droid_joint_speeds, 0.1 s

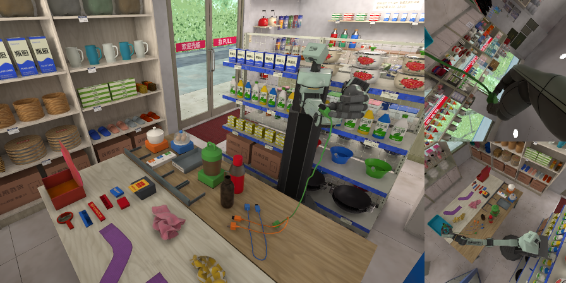R joints -13 90 49 -34 -52 -66, 964 53 763, 64 -76 -1, 76 64 6, 10, tips 21 36 148, 21 76 150, 8 54 76, -14 52 68. Torso joints 569. Base. Camera 1729 -18 1043, -80 -34 -49, -39 92 -1

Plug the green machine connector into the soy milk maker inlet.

[0.18, -0.13, 0.78, 0.35, -0.69, -0.38, 1.00, 0.000, 0.000, 0.000, 0.000, 0.000, 0.000, 0.000, 0.000, 0.000, 0.000, 0.000, 0.000, 0.000, 0.000, 0.000, 0.00]
